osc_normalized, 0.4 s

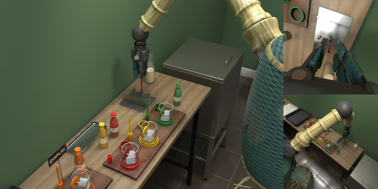R 615 -637 1007, 1 0 -100, 91 -42 1, 26. Base. Camera 463 911 1946, 8 -82 -57, -100 -9 0

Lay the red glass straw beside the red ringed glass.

[-0.001, 0.004, -0.032, 0.000, 0.000, 0.000, 0.54, 0.000, 0.000, 0.000]
